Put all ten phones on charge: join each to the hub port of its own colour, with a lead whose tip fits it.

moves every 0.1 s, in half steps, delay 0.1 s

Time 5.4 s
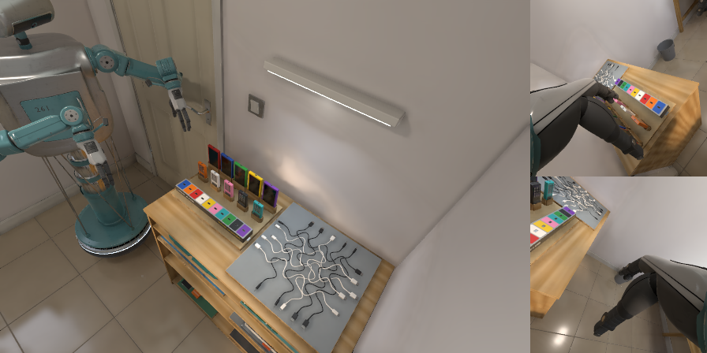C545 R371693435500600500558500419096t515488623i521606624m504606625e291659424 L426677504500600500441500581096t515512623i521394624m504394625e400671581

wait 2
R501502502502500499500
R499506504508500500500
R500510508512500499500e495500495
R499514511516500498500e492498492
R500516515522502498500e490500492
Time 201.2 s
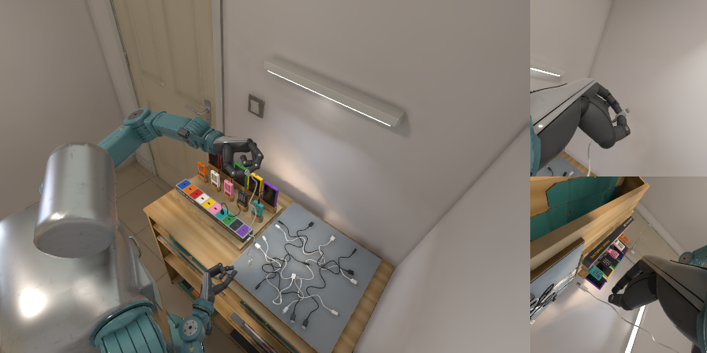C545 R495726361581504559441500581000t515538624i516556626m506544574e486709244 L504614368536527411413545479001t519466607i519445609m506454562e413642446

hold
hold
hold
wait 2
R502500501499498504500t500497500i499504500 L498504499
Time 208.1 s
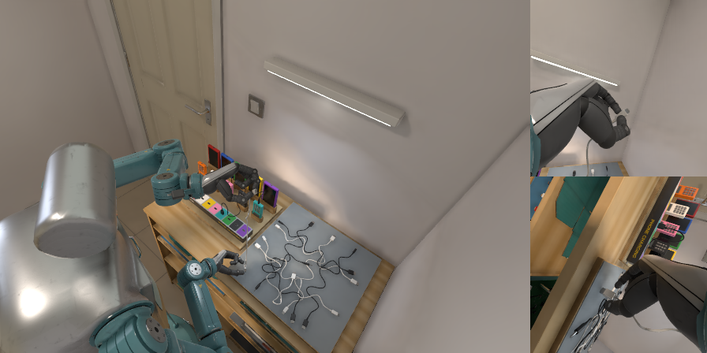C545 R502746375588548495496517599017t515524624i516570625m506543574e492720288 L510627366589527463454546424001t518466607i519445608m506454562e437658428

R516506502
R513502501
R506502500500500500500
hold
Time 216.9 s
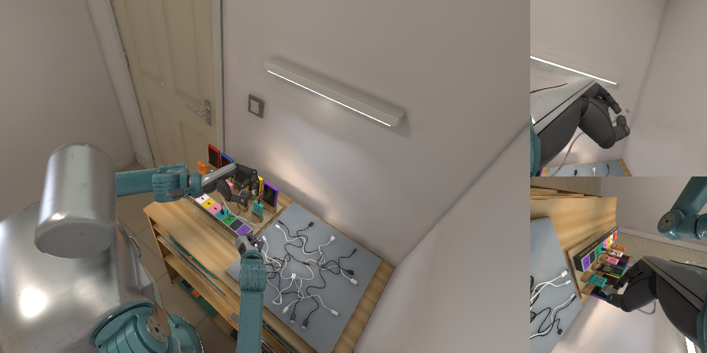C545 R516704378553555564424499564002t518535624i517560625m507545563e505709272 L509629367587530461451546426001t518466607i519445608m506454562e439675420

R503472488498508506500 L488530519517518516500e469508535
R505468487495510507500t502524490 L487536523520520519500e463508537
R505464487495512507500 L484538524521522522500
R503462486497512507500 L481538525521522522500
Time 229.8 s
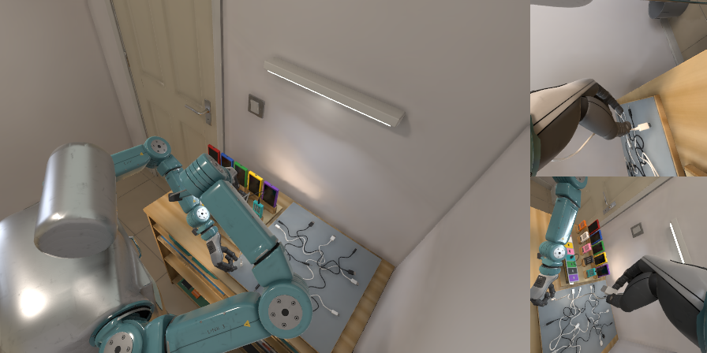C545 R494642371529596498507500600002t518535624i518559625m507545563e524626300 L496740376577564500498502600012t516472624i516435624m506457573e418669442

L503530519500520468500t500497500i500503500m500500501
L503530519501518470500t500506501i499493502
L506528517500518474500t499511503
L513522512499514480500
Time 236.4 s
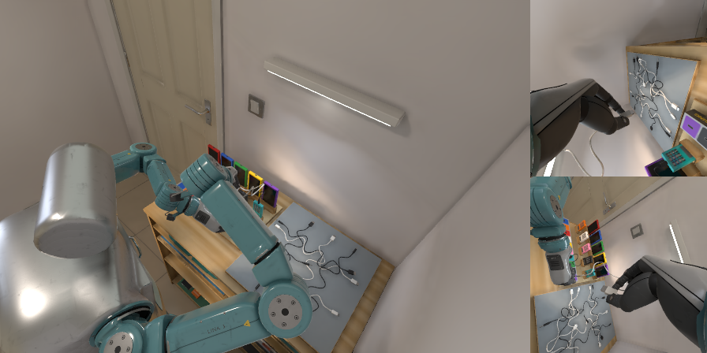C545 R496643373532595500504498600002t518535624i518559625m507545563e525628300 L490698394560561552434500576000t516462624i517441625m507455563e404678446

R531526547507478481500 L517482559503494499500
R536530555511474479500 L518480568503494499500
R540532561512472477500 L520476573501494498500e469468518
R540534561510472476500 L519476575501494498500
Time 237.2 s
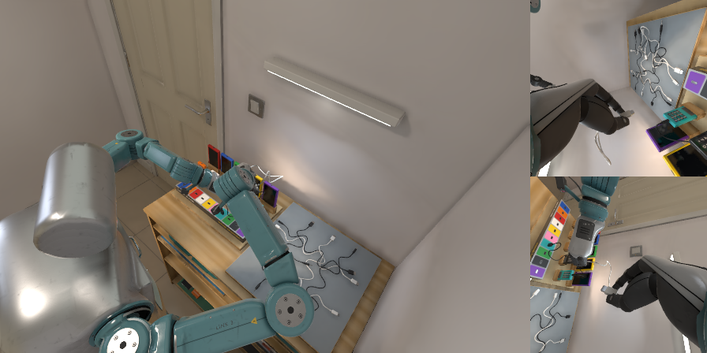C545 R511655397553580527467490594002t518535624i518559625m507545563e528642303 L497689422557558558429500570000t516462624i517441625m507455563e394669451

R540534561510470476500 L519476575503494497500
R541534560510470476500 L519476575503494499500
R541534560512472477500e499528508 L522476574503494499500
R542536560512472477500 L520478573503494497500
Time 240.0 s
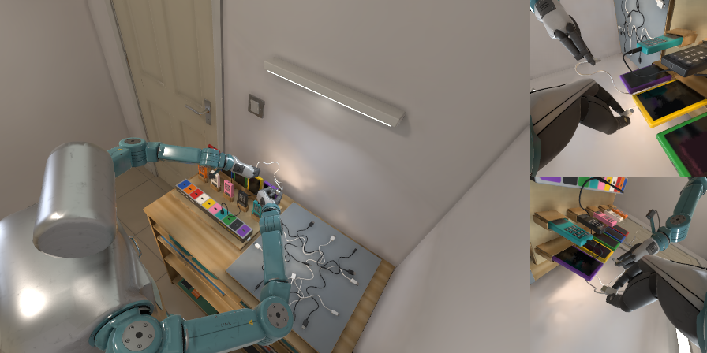C545 R533698430560527575422500563002t518535624i518559625m507545563e522680308 L511705467552549570419502559000t519462624i517442625m507455563e396676449

hold
Lt500477490
hold
hold
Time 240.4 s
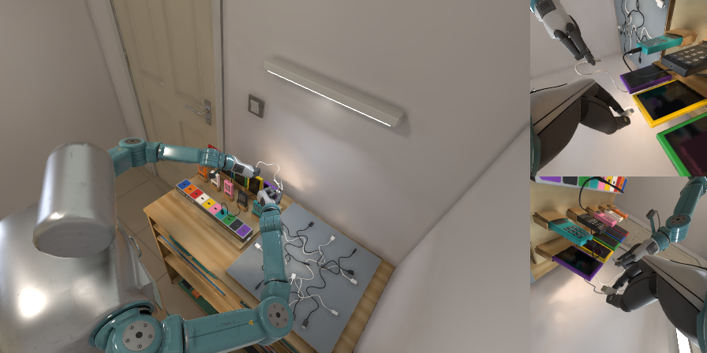C545 R533698430560527575422500563002t518535624i518559625m507545563e522680308 L511705467552549570419502559000t518462624i517442625m507455563e396676449

L500504500504498506500
L499508502509498510500
L502508501512500513500
L502508501510500513500e516484502
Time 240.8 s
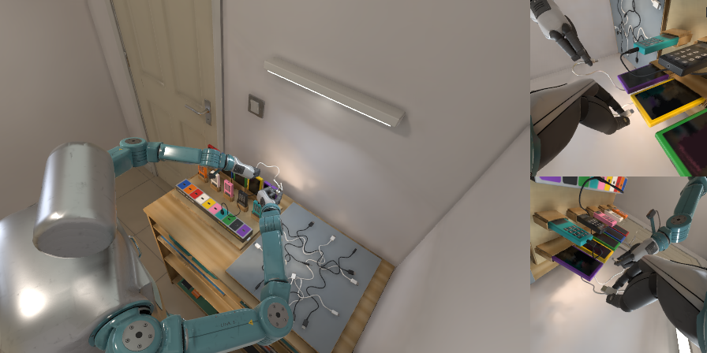C545 R533698430560527575422500563002t518535624i518559625m507545563e522680308 L511706467550549572419498558000t517462624i517441625m507455563e397676449

hold
L500500500503500503500
L500500500
L500500500500500500500
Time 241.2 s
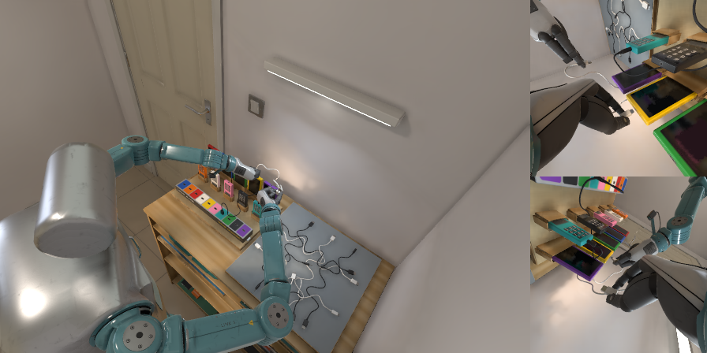C545 R533698430560527575422500563002t518535624i518559625m507545563e523680308 L511706467547548574419490558000t517462624i517441625m507455563e399674449

hold
L500500500
hold
hold
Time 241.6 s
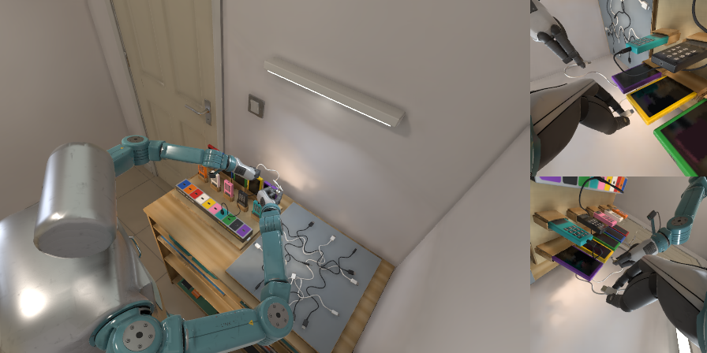C545 R533698430560527575422500563002t518535624i518559625m507545563e523680308 L511707467547548574419490558000t517462624i517441625m507455563e399674449

hold
hold
L500500500499500497500
L500502500496500494500
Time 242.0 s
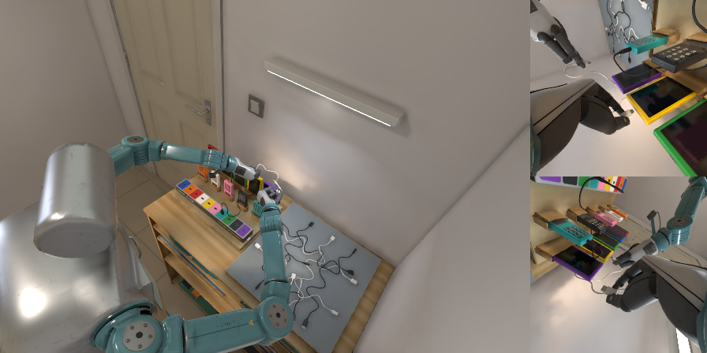C545 R533698430560527575422500563002t518535624i518559625m507545563e523680308 L511707467547548574419490558000t517462624i517441625m507455563e399674449

L500502500496500494500
L500500500496500494500
hold
Lt500478491i504524489
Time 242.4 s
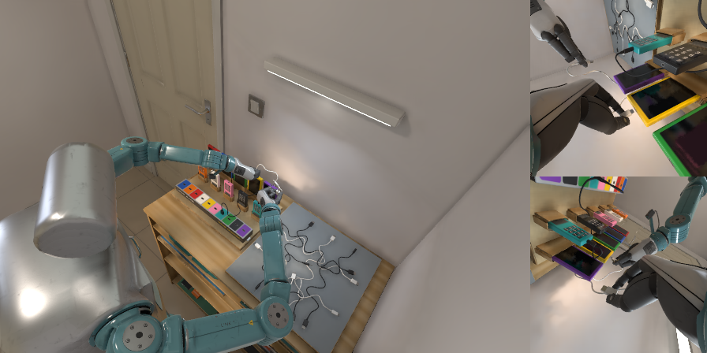C545 R533698430560527575422500563002t518535624i518559625m507545563e523680308 L511707467549548573419495558000t517462624i517441625m507455563e398675449

hold
hold
hold
hold
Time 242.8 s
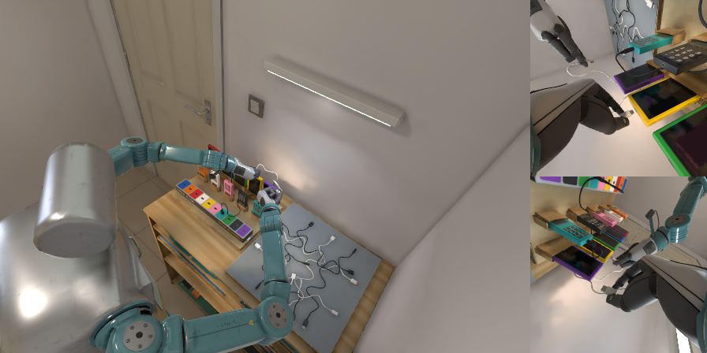C545 R533698430560527575422500563002t518535624i518559625m507545563e523680308 L511707467549548573419495558000t515462624i516442625m507455563e398676449

hold
hold
L499504497497502497500
L499506497496502494500
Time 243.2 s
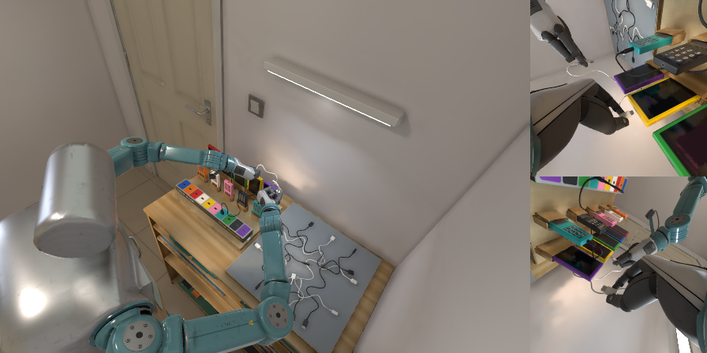C545 R533698430560527575422500563002t518535624i518559625m507545563e523680308 L511707467549548573419495558000t515462624i516442625m507455563e398676449

L498508499
L500506500497500497500
L499506502496500494500
L497506503494500493500t503477490
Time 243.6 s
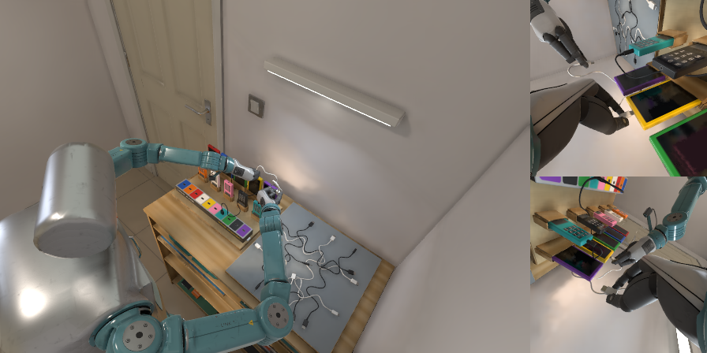C545 R533698430560527575422500563002t518535624i518559625m507545563e523680308 L511708467551548571419500559000t514462624i516442625m507455563e396677449

hold
hold
hold
hold
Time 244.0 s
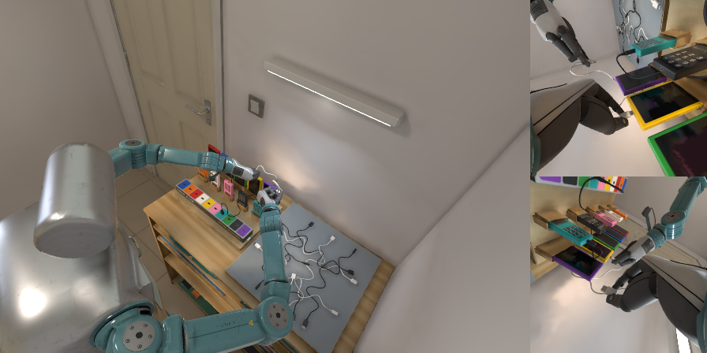C545 R533698430560527575422500563002t518535624i518559625m507545563e523680308 L511708467553548570419503559000t514462624i516442625m507455563e395678449

hold
L497504501496500494500
L497506503491500490500
L497508503493500491500
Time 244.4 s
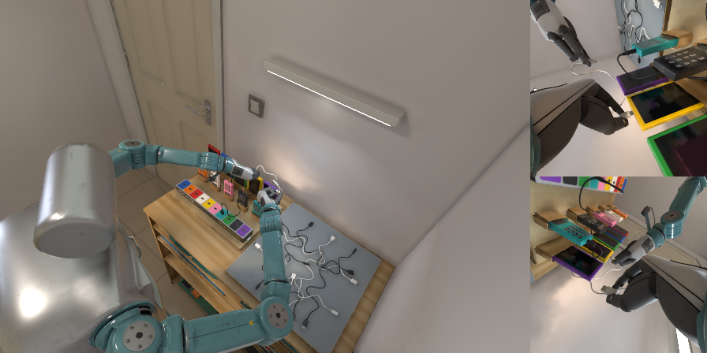C545 R533698430560527575422500563002t518535624i518559625m507545563e523680308 L511709467555548568419508559000t514462624i516442625m507455563e394680448

L499510502496498494500t506477491
L500510500496498498500
hold
L497508501
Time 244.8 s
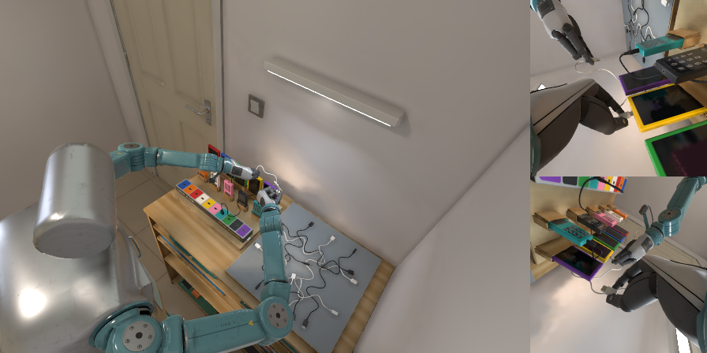C545 R533698430560527575422500563002t518535624i518559625m507545563e523680308 L511709467556548568419512558000t513462624i516442625m507455563e394681448

hold
hold
L499510502500500500500
L497510501498500499500
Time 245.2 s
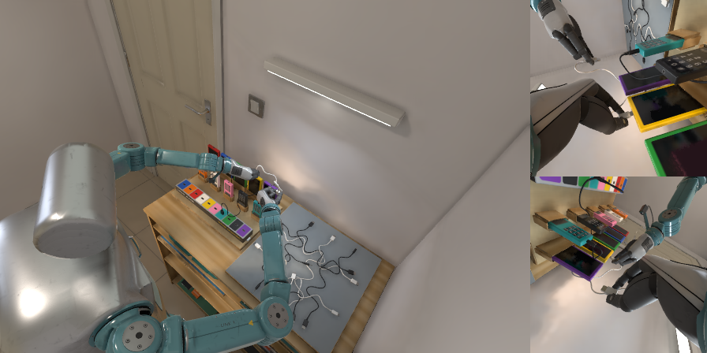C545 R533698430560527575422500563002t518535624i518559625m507545563e523680308 L511709467556548567419512558000t514462624i516442625m507455563e394681448

L498514499
L498516499
hold
hold
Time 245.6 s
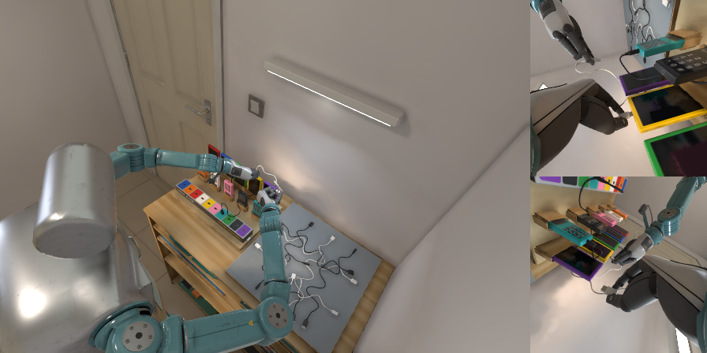C545 R533698430560527575422500563002t518535624i518559625m507545563e523680308 L511709467557548567420514558000t513462624i516441625m507455563e393682448

Lt508477490
L499516502500500504500
L497516501502500505500
L496516499
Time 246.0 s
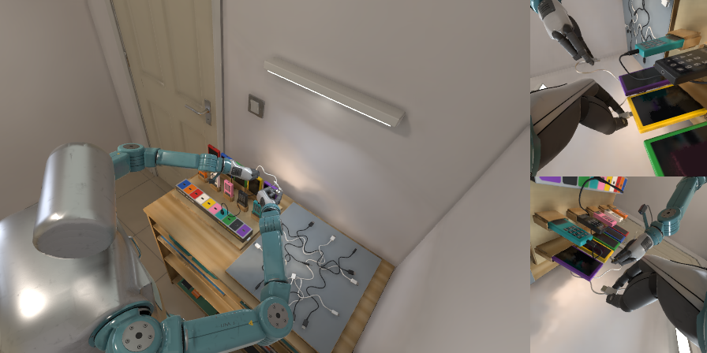C545 R533698430560527575422500563002t518535624i518559625m507545563e523680308 L511709467557548567420513558000t513462624i516441625m507455563e393682448

L496516500
hold
L499516504t510478491
hold
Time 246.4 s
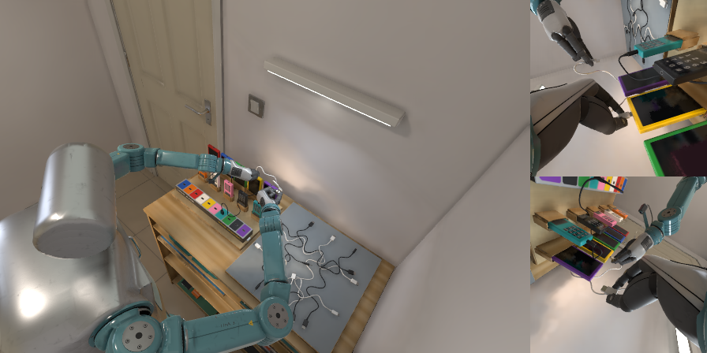C545 R533698430560527575422500563002t518535624i518559625m507545563e523680308 L511709467556547568420512558000t513461624i516441625m507455563e393682448

hold
hold
L497516501500500504500t509469484i507532482
L497518501500500506500t510467482i508534480
Lt510466482
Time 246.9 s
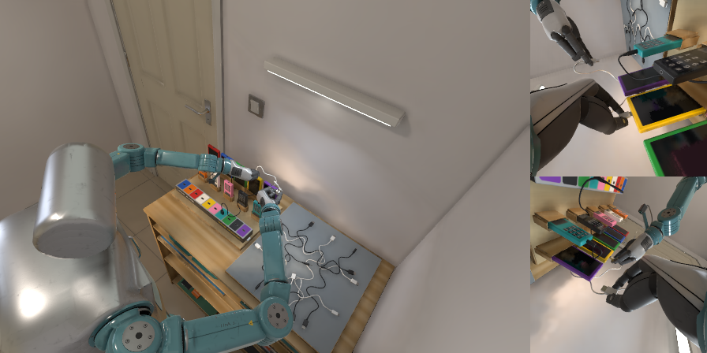C545 R533698430560527575422500563002t518535624i518559625m507545563e523680308 L511709467556547568420511559000t514461624i516441625m507455563e394682448

L496518500
hold
L497520503
L499520504500498504500
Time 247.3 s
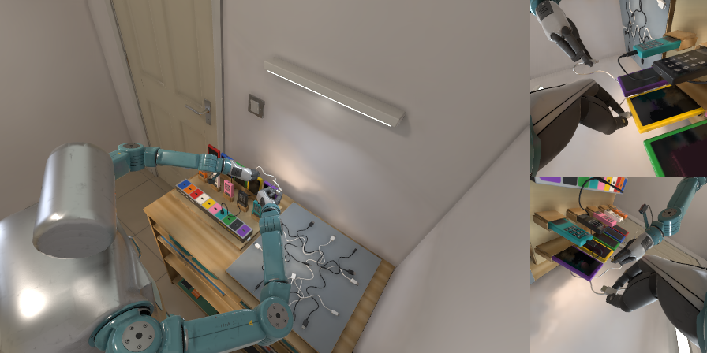C545 R533698430560527575422500563002t518535624i518559625m507545563e523680308 L510709466556548568420511559000t514461624i516441625m507455563e393681448

hold
hold
hold
L495520502497500503500t511465480i508536478
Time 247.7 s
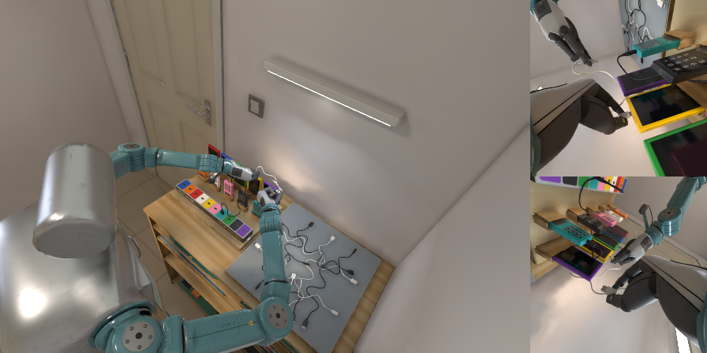C545 R533698430560527575422500563002t518535624i518559625m507545563e523680308 L511709467556547568420510558000t513461624i516441625m507455563e394682448

L494520504t512464480i509537478
L494520504
L493520501499498502500
L495522502
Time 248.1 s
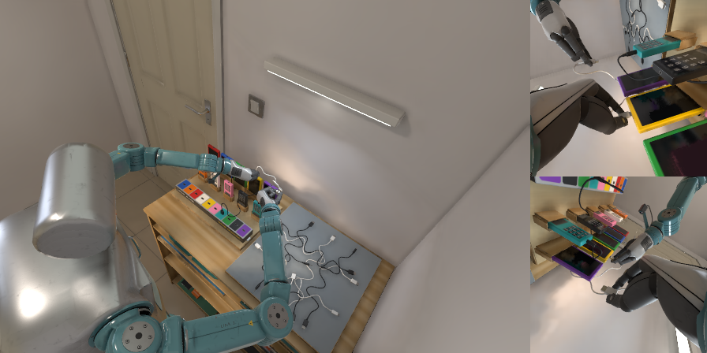C545 R533698430560527575422500563002t518535624i518559625m507545563e523680308 L510709466556548568420511559000t514461623i516441625m507455563e393681448

L496522505
hold
hold
L496522505500500506500t511463478i509538476
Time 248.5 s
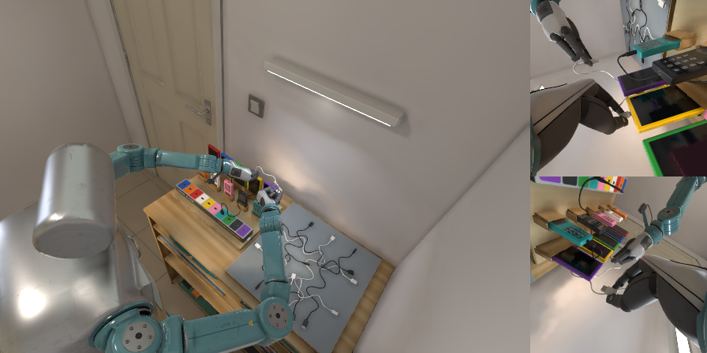C545 R533698430560527575422500563002t518535624i518559625m507545563e523680308 L510710466556547568420512558000t514461624i516441625m507455563e393682447

Rt504526489i502476489 L498522506t512462477i510539475
L496522505500498506500
L493524501500498506500t511462477
L496522500
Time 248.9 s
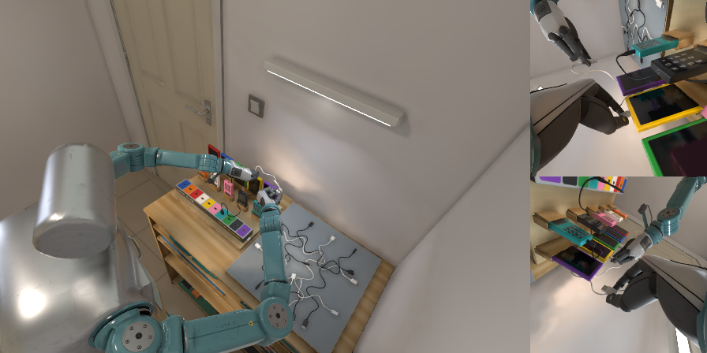C545 R533698430560527575422500563002t519535624i516559625m507545563e523680308 L510710467556547568420510559000t516461624i516441625m507455563e393682448

Rt500525489i504477490
hold
L497522503
Rt500524490i501475489
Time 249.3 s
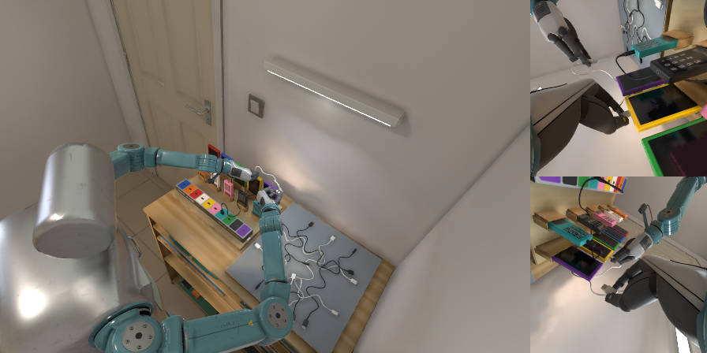C545 R533698430560527575422500563002t520535624i519560625m507545563e523680308 L510710467556547568420510559000t516461624i516441625m507455563e393682448

hold
hold
hold
hold
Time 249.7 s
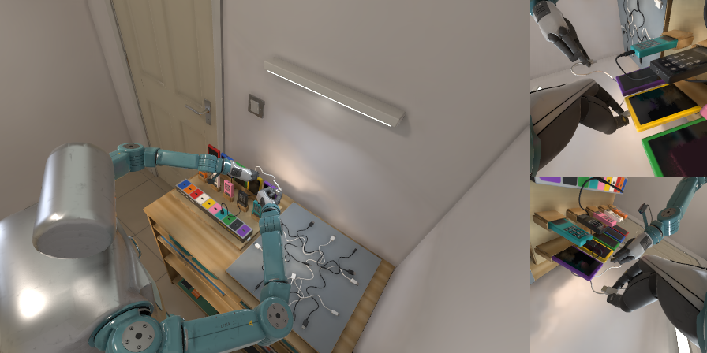C545 R533698430560527575422500563002t517536624i517560626m507545563e523680308 L510710467556547568420510559000t516461624i516441625m507455563e393682448

L499512502t506474487i506528486
L500506500t501493498i501507498
L501504498t500501500i500499500
Lt500501500i500499500
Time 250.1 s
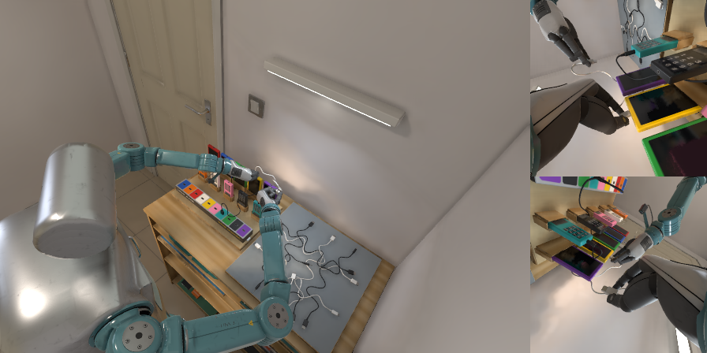C545 R533698430560527575422500563002t517536624i517560626m507545563e523680308 L510710467555548568419509558000t516462624i516441625m507455563e394681448

L501496498505504504500t501501500i500499500
L503488497508506507500t501502500i500498500
L505482498508508507500t501503499i500497499
L505482498509508506500t500503499
